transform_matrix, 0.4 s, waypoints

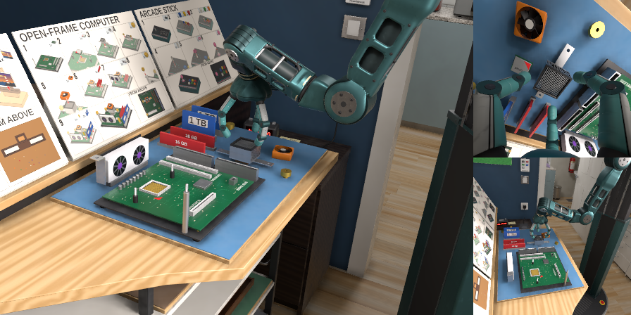R 358 -249 87, 0 0 -100, 50 87 0, 80, tips 0 -48 152, 42 24 153, -42 24 153. Base. Camera 478 946 563, -8 -91 -41, -100 5 7
matrix: -0.865 0.501 0.003 0.358 0.501 0.865 0.001 -0.249 -0.002 0.002 -1.000 0.087; gripper: 0.080; thumb: 0.000 -0.048 0.152; index: 0.042 0.024 0.153; middle: -0.042 0.024 0.153
base: 0.000 0.000 0.000

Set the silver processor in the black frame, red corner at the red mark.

matrix: -0.866 0.500 0.002 0.358 0.500 0.866 -0.001 -0.249 -0.002 0.000 -1.000 0.052; thumb: 0.000 -0.049 0.152; index: 0.042 0.025 0.153; middle: -0.042 0.025 0.153
